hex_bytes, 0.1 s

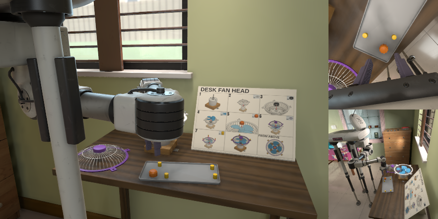R -49 367 829, 0 100 0, 54 0 -84, 52. Base. Camera 1234, -1 26 97, 100 2 0

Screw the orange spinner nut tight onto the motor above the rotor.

7FA8028728027F67E086D800800800
